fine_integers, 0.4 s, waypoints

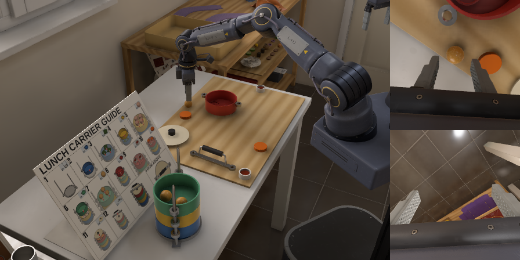R 403 -306 278, 0 0 -100, 0 100 0, 110. L 608 432 66, 0 0 -100, -92 40 0, 48. Base. Camera -680 1099 918, 72 -39 -58, -48 -88 -1
40252,-30604,27850,1,-31397,-10,11000,60780,43226,6599,17170,-26300,-36,4788,0,0,0

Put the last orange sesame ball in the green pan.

40280,-30595,27841,1,-31398,-6,11000,60704,43240,2658,17159,-26318,-19,4788,2,-10,3
